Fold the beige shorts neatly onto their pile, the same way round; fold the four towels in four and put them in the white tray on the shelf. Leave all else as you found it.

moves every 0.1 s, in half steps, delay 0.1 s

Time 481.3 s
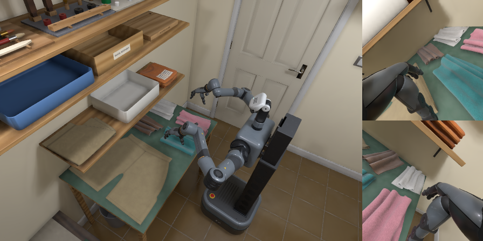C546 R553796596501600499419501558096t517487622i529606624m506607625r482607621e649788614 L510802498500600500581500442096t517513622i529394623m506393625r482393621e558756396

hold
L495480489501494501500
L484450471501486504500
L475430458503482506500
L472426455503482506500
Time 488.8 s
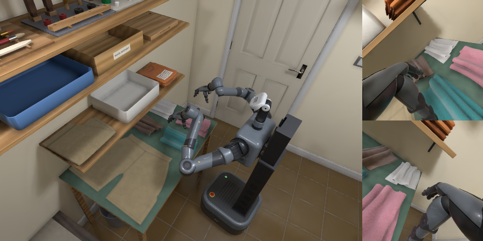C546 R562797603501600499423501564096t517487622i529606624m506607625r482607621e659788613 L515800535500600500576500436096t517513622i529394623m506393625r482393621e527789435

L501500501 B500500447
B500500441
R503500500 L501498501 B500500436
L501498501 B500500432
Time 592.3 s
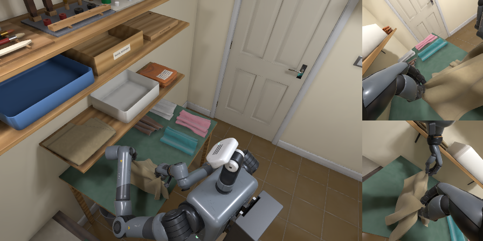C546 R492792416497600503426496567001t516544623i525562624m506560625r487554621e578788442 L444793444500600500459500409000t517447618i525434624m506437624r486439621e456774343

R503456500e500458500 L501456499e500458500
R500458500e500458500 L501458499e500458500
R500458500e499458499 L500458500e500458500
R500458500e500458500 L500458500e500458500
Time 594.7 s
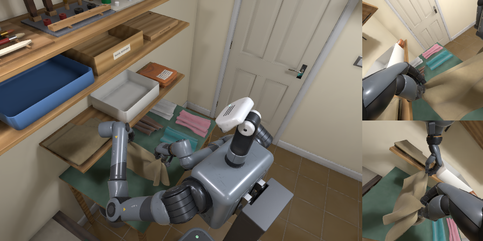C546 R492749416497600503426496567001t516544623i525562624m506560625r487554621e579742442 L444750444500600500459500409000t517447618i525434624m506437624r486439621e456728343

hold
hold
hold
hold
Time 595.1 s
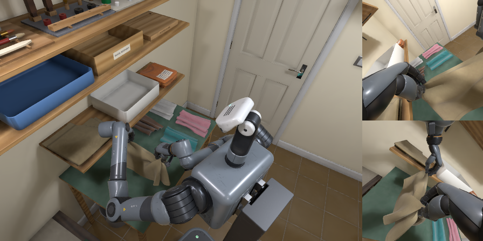C546 R492749416497600503426496567001t516544623i525562624m506560625r487554621e579742442 L444750444500600500459500409000t517447618i525434624m506437624r486439621e456728343

hold
hold
hold
hold
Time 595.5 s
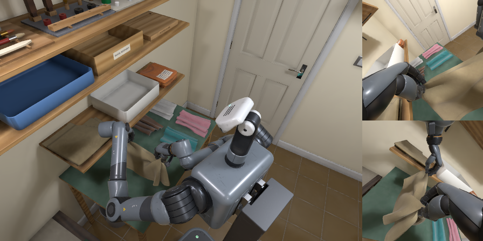C546 R492749416497600503426496567001t516544623i525562624m506560625r487554621e579742442 L444750444500600500459500409000t517447618i525434624m506437624r486439621e456728343

hold
hold
B500500501
B500500510
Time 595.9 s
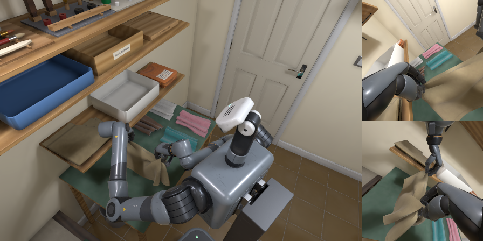C546 R492749416497600503426496567001t516544623i525562624m506560625r487554621e579742442 L444750444500600500459500409000t517447618i525434624m506437624r486439621e456728343

B500500526
R500498497 B500500544
R497498494 L497498494 B500500558
R496498493 L496498493 B500500565
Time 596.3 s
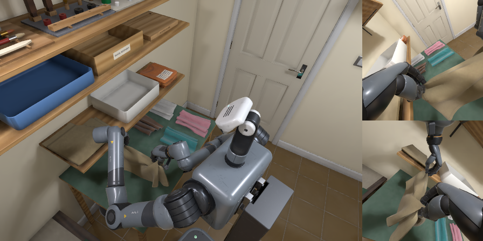C546 R486749410497600502421496561000t516544623i525562624m506560625r487554621e573742443 L436750434499600500467499406000t517447618i525434624m506437624r486439621e457728336

L497498494 B500500566
B500500560
B500500548
B500500532
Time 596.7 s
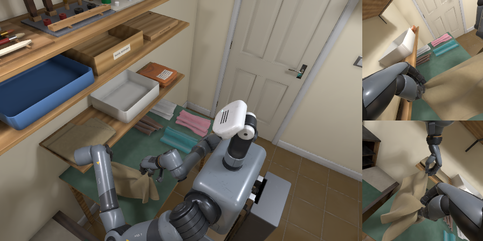C546 R476749393497600502411496545000t516544623i525562624m506560625r487554621e555742443 L422750407500600500485500401000t517447618i525434624m506437624r486439621e462728315

L504498504 B500500514
R503500506 L503500506
hold
hold
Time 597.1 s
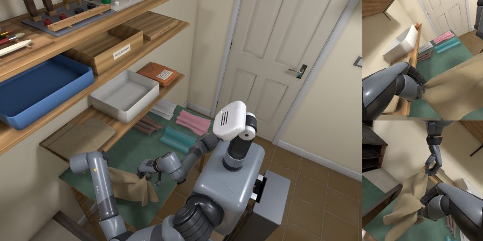C546 R475749390497600502409496541000t516544623i525562624m506560625r487554621e550742442 L421750401500600500489500401000t517447618i525434624m506437624r486439621e464728309

R501498499
hold
hold
L500498500
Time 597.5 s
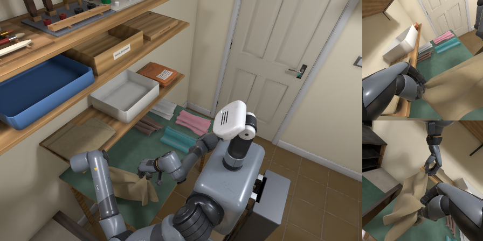C546 R475749390497600502409496541000t516544623i525562624m506560625r487554621e550742442 L421750402500600500489500401000t517447618i525434624m506437624r486439621e464728309

hold
L501498501
hold
hold
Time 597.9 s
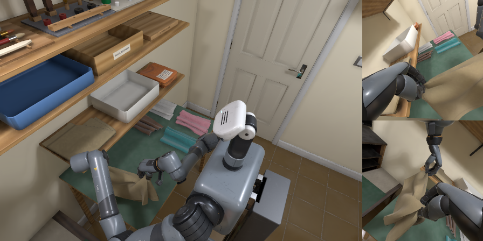C546 R475749390497600502409496541000t516544623i525562624m506560625r487554621e550742442 L421750402500600500489500401000t517447618i525434624m506437624r486439621e464728309

hold
hold
hold
hold
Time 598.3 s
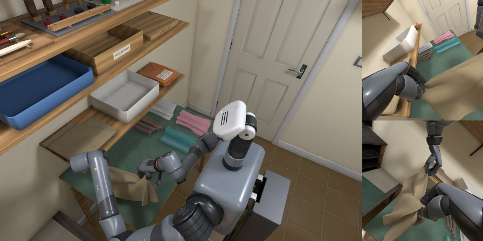C546 R475749390497600502409496541000t516544623i525562624m506560625r487554621e550742442 L421750402500600500489500401000t517447618i525434624m506437624r486439621e464728309

hold
hold
hold
hold
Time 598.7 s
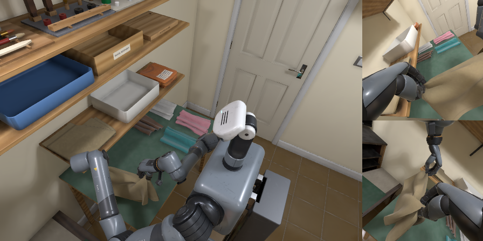C546 R475749390497600502409496541000t516544623i525562624m506560625r487554621e550742442 L421750402500600500489500401000t517447618i525434624m506437624r486439621e464728309

hold
hold
hold
hold
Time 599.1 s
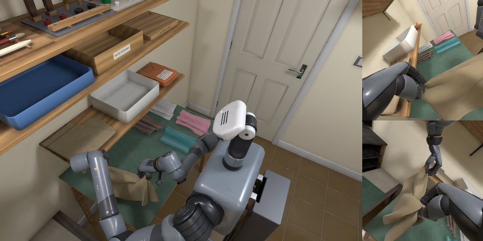C546 R475749390497600502409496541000t516544623i525562624m506560625r487554621e550742442 L421750402500600500489500401000t517447618i525434624m506437624r486439621e464728309

hold
hold
hold
hold
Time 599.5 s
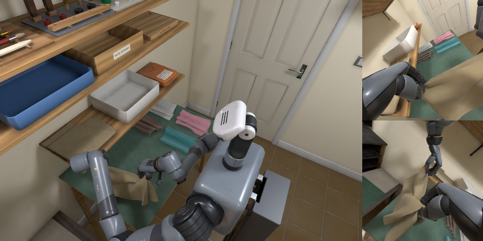C546 R475749390497600502409496541000t516544623i525562624m506560625r487554621e550742442 L421750402500600500489500401000t517447618i525434624m506437624r486439621e464728309

hold
hold
hold
hold
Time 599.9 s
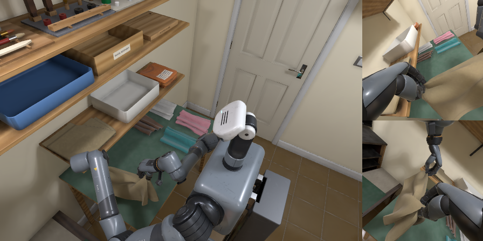C546 R475749390497600502409496541000t516544623i525562624m506560625r487554621e550742442 L421750402500600500489500401000t517447618i525434624m506437624r486439621e464728309

hold
hold
hold
hold
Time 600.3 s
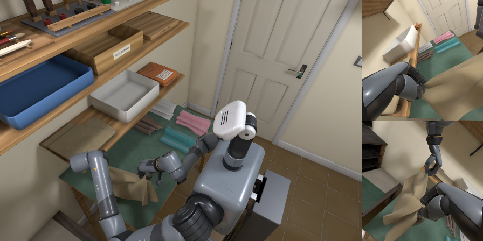C546 R475749390497600502409496541000t516544623i525562624m506560625r487554621e550742442 L421750402500600500489500401000t517447618i525434624m506437624r486439621e464728309

hold
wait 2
R507490513499492499500 L502492490500490500500
R510482526500484497500 L503484483500480500500
R512478533500482497500 L506480480500478500500
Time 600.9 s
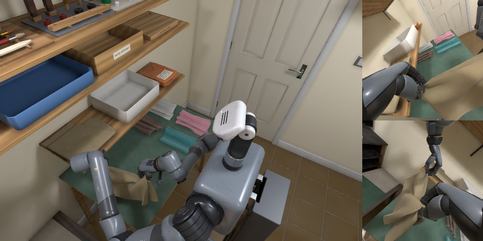C546 R475748391497600501408497539000t516544623i525562624m506560625r487554621e551742443 L421750401500600500492500400000t517447618i525434624m506437624r486439621e464728308

R510478531499482499500 L506478483500478500500
R507476531499482499500 L503478483500476500500
R503476530500482497500 L503478483500476500500
R500474530501482499500 L505476485501478501500
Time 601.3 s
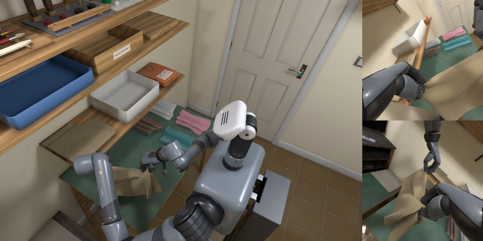C546 R477744398498600500404498526000t516544623i525562624m506560625r487554621e556740449 L422745397500600500509500400000t517447618i525434624m506437624r486439621e466730304

R499472531503484503500 L503474486504478504500
R499470531505484506500 L503472486505480506500
R498468532507484507500 L505468487507480507500
R495466532507484507500e514492515 L505466487507480507500
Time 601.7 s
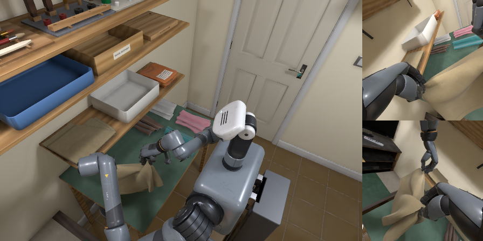C546 R477738404497600502401497514000t516544623i525562624m506560625r487554621e559737454 L422740394497600502525503403000t517447618i525434624m506437624r486439621e468731301

R492468532505484509500e514510492 L503468489507480507500
R489468532505484509500e512518481 L502468490504478507500
R488468531508484509500e506514486 L502468493505480509500
R486468529510486510500e502506493 L503468494508482509500
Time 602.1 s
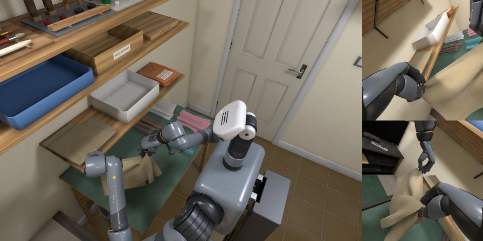C546 R475731412490599505400490501000t517545623i525562624m506560625r487554621e562738454 L423733392491599506540509409000t517447618i525434624m506437624r486439621e470733298

R488470528511486512500e502504496 L503470494510484510500
R488470528512488513500e503498503 L502468496511484512500
R486470526512488513500 L503470497512484513500
R485470525512488513500 L503472497512484513500
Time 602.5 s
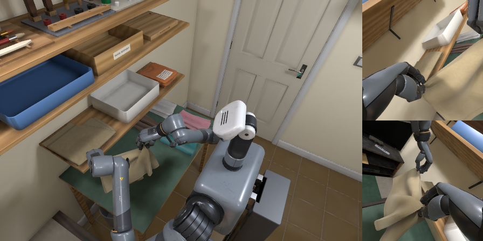C546 R471725418481598512402482490000t517545623i525562624m506560625r487554621e562739453 L423726391482598511550519415000t517447618i525434624m506437624r486439621e472734297

R484470526512488513500 L504472496511484512500
R484470526512488513500t505531483 L503472497512484510500
R484472524512488513500 L503472497514486512500
R484472524512488513500 L503472497512486513500
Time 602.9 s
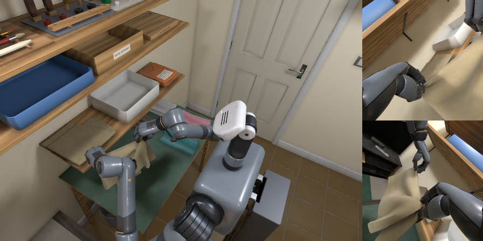C546 R467718424471594518406474479000t517545623i525562624m506560625r487554621e563736457 L423720391472595517558531424000t517447618i525434624m506437624r486439621e474736297

R484472521512488513500 L503472497512486513500
R484472521514490515500 L501472499515488513500
R484472518515494516500 L503474500515490513500
R484472518515494516500 L503474500514492515500
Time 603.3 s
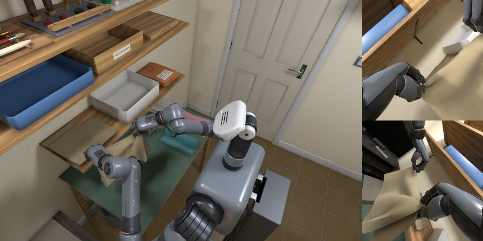C546 R463713429460588523411468468000t517545623i525562624m506560625r487554621e564733460 L423714391461589523561544434000t517447618i525434624m506437624r486439621e477738297

R484474518515494516500 L501474499515492516500
R484474518516494518500 L500472500516492515500
R485474516516494518500 L500474503516492515500
R485474516515494516500 L501476504516492515500
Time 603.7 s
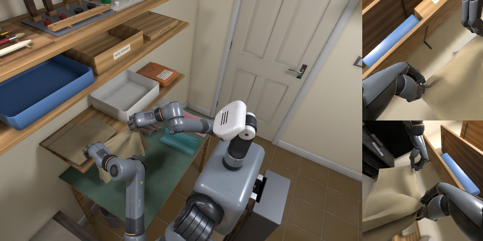C546 R459707433448580531417461460000t517545623i525562624m506560625r487554621e565732462 L422708391450581530559557443000t517447618i525434624m506437624r486439621e480741297

R484474515515494516500 L500476503516492515500t504484491
R484474515515494516500 L497474503516492515500
R484476515515494516500 L497476503516492515500
R485478514516494518500 L497478503515492516500
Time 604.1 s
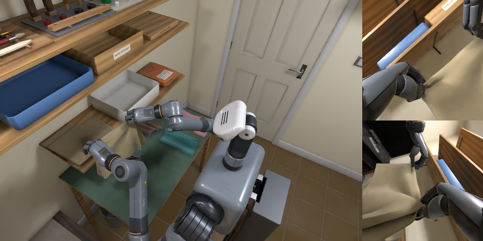C546 R455701437438569537424457452000t517545623i525562624m506560625r487554621e566730463 L422702392440571536555570454000t517447618i525434624m506437624r486439621e484744299

R485478514516494518500 L498478504515492516500
R484478512514496517500 L496478504515494516500
R484478512512498519500 L496478504515496516500
R485480511513498520500 L493478504514498517500
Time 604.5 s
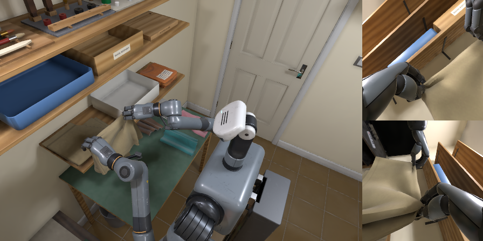C546 R451696440428556541431453444000t517546623i525562624m506560625r487554621e567730464 L421697393430560540549580465000t517447618i525434624m506437624r486439621e488746301

R485480511515498519500 L491478503514498517500
R485480511515500519500 L490478504514498517500
R485480511513500520500 L491480505512500519500
R485482511513500520500 L490482507513500520500
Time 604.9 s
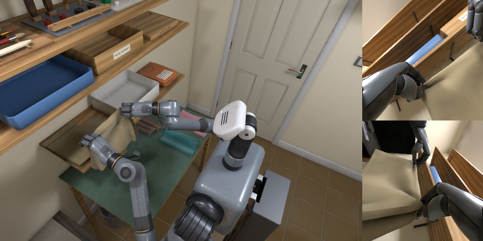C546 R447691442421541545439450439000t517546623i525562624m506560626r487554621e568732462 L419692394423546544539589474000t517447618i525434624m506437624r486439621e491748303

R485482511512500519500 L487482507515498519500e519510518
R486482508512498519500 L487480507514498517500e518508525
R486482508513498520500 L487480507514500517500e520510530
R487484509513500520500 L486482508515500519500e512506524
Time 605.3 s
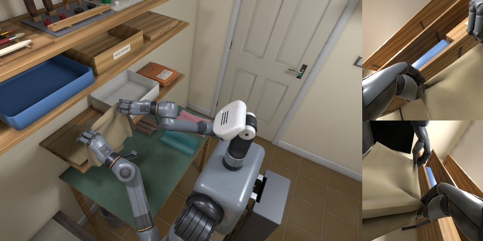C546 R443686445416525548447448433000t517546623i525563624m506560626r487554621e567734459 L416688396417531547526595483000t517447618i525434624m506437624r486439621e495750307

R487486509514500517500 L486484508514498517500e500500514
R491490505508500512500 L491490505508500512500e496498507
R497494500 Le499500501
hold
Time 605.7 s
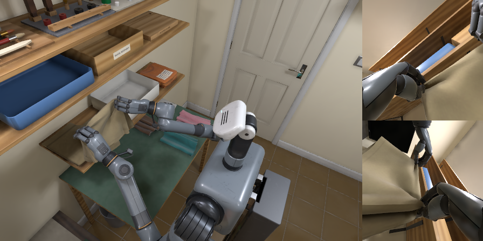C546 R440683446413511549453448429000t517546623i525563624m506560626r487554621e566737456 L413685398414518548516598491000t517447618i525434624m506437624r486439621e496751311

hold
hold
hold
hold
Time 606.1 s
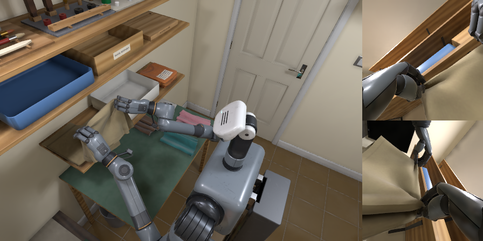C546 R440683446413510549454447429000t517546623i525563624m506560626r487554621e565737456 L413685398414517549515598491000t517446618i525434624m506437624r486439621e496751311

R501498501
hold
hold
hold
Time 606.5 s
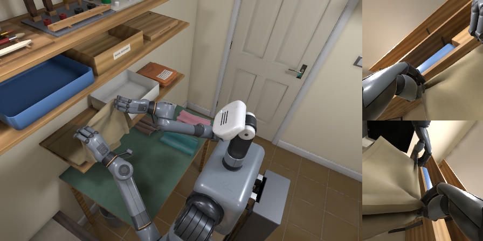C546 R440683446413511549454447429000t517546623i525563624m506560626r487554621e566737456 L413685398414517549515598491000t517446618i525434624m506437624r486439621e496751311

hold
hold
hold
hold
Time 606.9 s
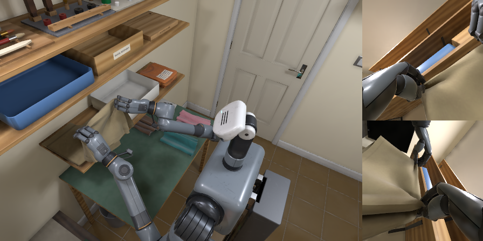C546 R440683446413511549454447429000t517546623i525563624m506560626r487554621e566737456 L413685398414517549515598491000t517446618i525434624m506437624r486439621e496751311

hold
hold
hold
hold
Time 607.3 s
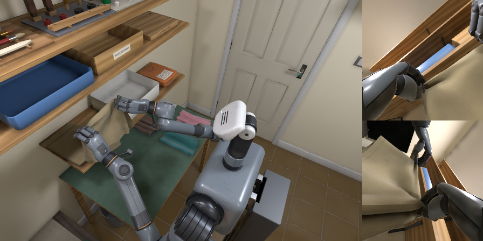C546 R440683446413511549454447429000t517546623i525563624m506560626r487554621e566737456 L413685398414517549515598491000t517446618i525434624m506437624r486439621e496751311

hold
hold
hold
hold
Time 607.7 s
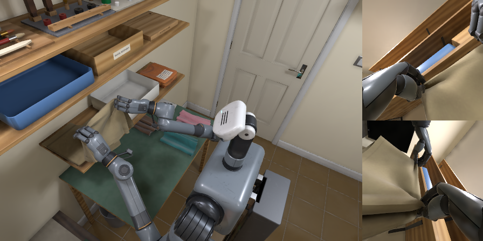C546 R440683446413511549454447429000t517546623i525563624m506560626r487554621e566737456 L413685398414517549515598491000t517446618i525434624m506437624r486439621e496751311

hold
hold
hold
hold
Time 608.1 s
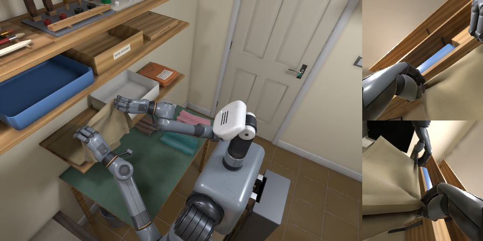C546 R440683446413511549454447429000t517546623i525563624m506560626r487554621e566737456 L413685398414517549515598491000t517446618i525434624m506437624r486439621e496751311

hold
R484498507504500507500 L486494505500500503500
R468496513508500514500 L468490513501498504500
R460498516509500516500 L458490517504498504500
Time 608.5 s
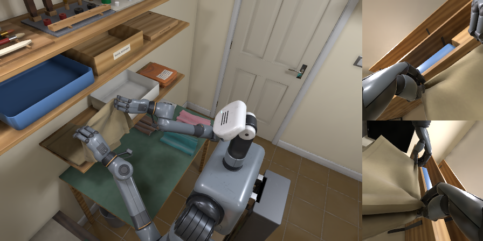C546 R439683447413508549455447428000t517546623i525563624m506560626r487554621e565738455 L412684399414517549514599491000t517446618i525434624m506437625r486439621e495750311

R458500517509502516500 L460490518505500506500
R461498517509500516500 L461488517504500507500
R466496513509500516500 L467486514503500506500
R480496508507500510500 L481490506
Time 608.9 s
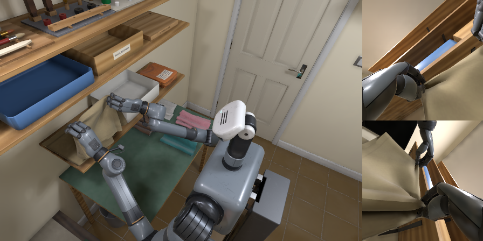C546 R430682451413495549461447425000t517546623i525563624m506560626r487554621e558740449 L403682403413512548510599494000t517446618i525434624m506437625r486439621e489748316

hold
hold
hold
hold
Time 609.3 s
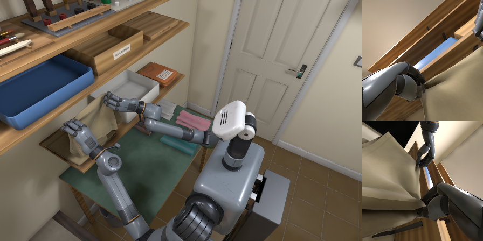C546 R427681452413490549463447423000t517546623i525563624m506560626r487554621e555741447 L400681404413511548510599495000t517446618i525434624m506437625r486439621e486746316

hold
hold
L501498499
hold
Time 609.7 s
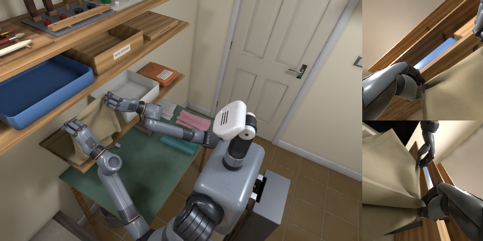C546 R428681451413490549463447423000t517546623i525563624m506560626r487554621e555741447 L400681404413511548510599495000t517446618i525434624m506437625r486439621e486746316

hold
hold
hold
B502500500
